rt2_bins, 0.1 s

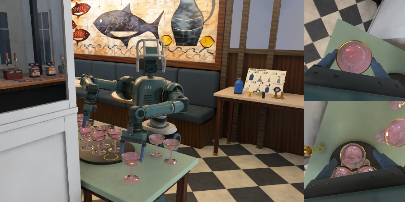R 528 -87 1016, 16 -16 -97, -73 -68 -1, 110. L 633 395 977, 24 6 -97, 26 -97 0, 94. Base. Camera 1434 1163 1512, -75 -61 -23, -63 77 2

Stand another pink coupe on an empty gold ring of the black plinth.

0 119 113 130 130 130 135 0 122 113 130 128 128 139 59 128 128 128
